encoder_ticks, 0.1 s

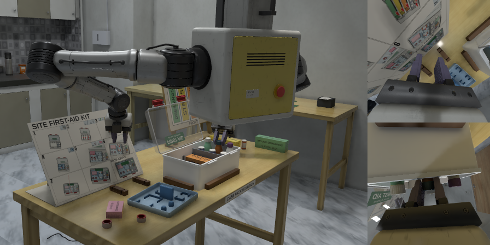R joints 68 58 -102 107 119 -58 85, 368 -217 123, -39 58 -71, -83 -56 0, 24. L joints 95 58 -124 128 57 -51 47, 423 232 179, 28 -19 -94, -57 -82 0, 30. Torso joints 407. Base. Camera -896 827 588, 81 -54 -23, -55 -83 3
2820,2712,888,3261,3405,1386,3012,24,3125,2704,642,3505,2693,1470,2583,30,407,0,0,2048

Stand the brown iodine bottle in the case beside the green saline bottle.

2821,2712,888,3261,3405,1386,3012,39,3125,2704,642,3505,2693,1470,2583,30,407,0,0,2048
